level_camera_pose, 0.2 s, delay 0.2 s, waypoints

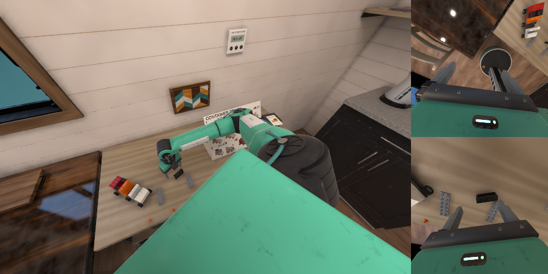R -179 705 367, 0 100 1, 64 -1 77, 84. L -501 296 -112, 0 100 0, 70 0 72, 110. Base. Head -46 49. Camera 796, 0 75 66, 100 0 0
R455676342500600501564499577084 L375574222500600500570500572110 B500500500 E500500

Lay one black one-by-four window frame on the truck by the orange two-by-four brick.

R460680344500600501566499575084
